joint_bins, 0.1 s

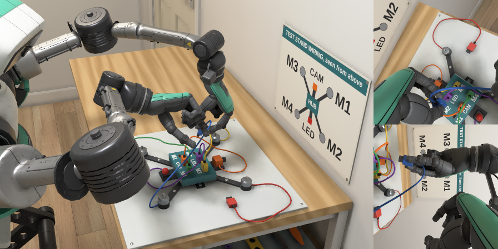R joints 131 43 -104 133 45 -93 48, 507 -132 203, 47 -60 -65, 86 48 18, 16, tips 15 25 124, 15 69 126, 7 43 74, -10 40 66, -21 39 60. L joints 119 9 -99 61 -78 88 -149, 568 -4 142, -46 22 -86, -81 29 50, 8, tips 15 -36 124, 23 -58 126, 6 -59 124, -10 -43 56, -22 -42 51. Torso joints 178. Base. Camera 211 -981 779, 26 82 -52, 95 -31 0

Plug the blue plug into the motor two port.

127 137 128 122 134 133 129 44 128 128 128 128 128 128 128 128 128 128 128 128 128 128 128 130 139 123 149 119 114 145 0 128 128 128 128 128 128 128 128 128 128 128 128 128 128 128 128 128 128 128
